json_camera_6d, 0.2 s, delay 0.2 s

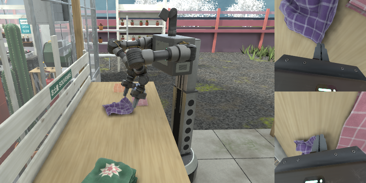R -106 27 1681, -32 92 23, 88 20 43, 2. L -22 108 1470, -33 92 23, 88 21 43, 2. Base. Camera 1486, 0 -93 -36
{"right": {"position": [-0.106, 0.027, 1.681], "rotation": [-0.347, -0.337, 0.875, 0.881, 0.204, 0.428], "gripper": 0.002}, "left": {"position": [-0.022, 0.108, 1.470], "rotation": [-0.345, -0.340, 0.875, 0.879, 0.208, 0.428], "gripper": 0.002}, "base": [0.000, 0.000, 0.000]}

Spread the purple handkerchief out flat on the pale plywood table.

{"right": {"position": [-0.073, 0.054, 1.704], "rotation": [-0.348, -0.341, 0.873, 0.838, 0.305, 0.453], "gripper": 0.000}, "left": {"position": [0.011, 0.135, 1.493], "rotation": [-0.348, -0.333, 0.876, 0.839, 0.307, 0.449], "gripper": 0.000}, "base": [0.000, 0.000, 0.000]}
